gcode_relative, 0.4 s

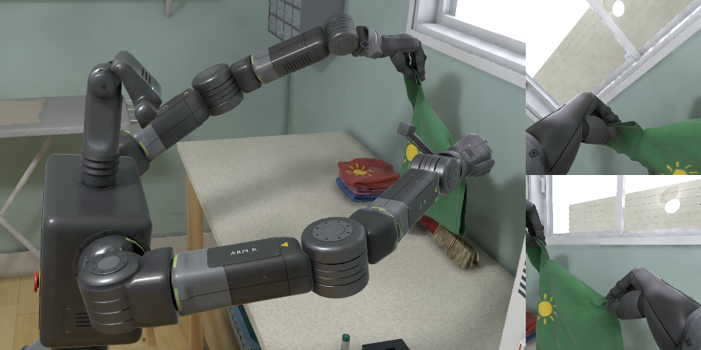R 774 22 1144, 41 71 -58, 82 0 57, 0, tips 15 40 125, 21 54 126, 4 50 127, -13 47 122, -28 49 109. L 772 238 1265, 57 5 -82, -82 0 -57, 0, tips 14 -40 125, 22 -51 126, 4 -50 126, -12 -47 122, -28 -48 110. Base. Camera 15 -1046 1638, 27 88 -40, 96 -28 3

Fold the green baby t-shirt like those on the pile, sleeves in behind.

T1 G91 G1 X-27.6 Y0.0 Z-11.4 A-0.2 B2.2 C0.0 S0.0
T2 G91 G1 X-27.3 Y0.2 Z-11.6 A-0.1 B1.9 C0.0 S0.5
